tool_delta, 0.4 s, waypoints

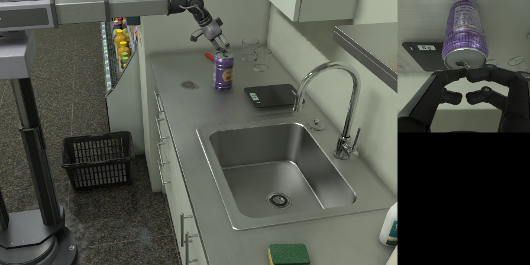R 117 734 1712, 53 84 13, -25 0 97, 0, tips 0 0 147, 18 11 108, -18 11 109, -18 -11 109. Camera 908, 1 56 83, 100 -1 0

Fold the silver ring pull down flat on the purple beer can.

R512514503499508498500t500500500i500500500m500500500r500500500
